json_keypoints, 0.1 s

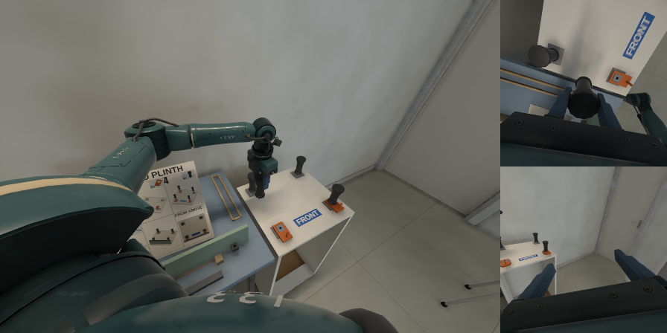R 245 -426 1066, 96 24 -12, 26 -89 38, 110. L 497 256 897, 0 -1 -100, -39 -92 1, 46. Base. Head 33 39. Camera 101 47 1332, 65 42 -63, 54 -84 0
{"right": {"points": [129.5, -453.9, 1080.4, 228.1, -367.8, 1042.0, 262.4, -483.3, 1090.8]}, "left": {"points": [497.7, 256.9, 1016.7, 484.6, 225.7, 897.0, 510.1, 286.1, 896.4]}, "base": [0.0, 0.0, 0.000], "head": [0.576, 0.682]}

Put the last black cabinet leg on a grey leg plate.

{"right": {"points": [129.3, -453.9, 1080.5, 227.9, -367.7, 1042.1, 262.2, -483.2, 1090.9]}, "left": {"points": [480.9, 209.1, 1000.1, 468.9, 181.8, 880.6, 492.2, 232.2, 879.7]}}
